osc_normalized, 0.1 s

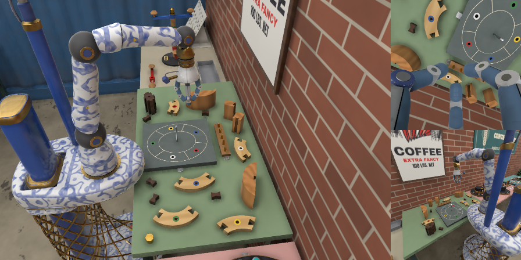R 438 95 378, 1 -7 -100, 8 99 -6, 25, tips 0 -20 147, 17 10 146, -17 10 146. Base. Camera 366 -856 1068, 8 74 -67, 99 -12 -2

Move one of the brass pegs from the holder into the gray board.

[0.142, 0.064, -0.125, -0.020, -0.016, -0.052, 0.65, 0.000, 0.000, 0.000, 0.000, 0.000, 0.000, 0.000, 0.000, 0.000, 0.000, 0.000, 0.000]
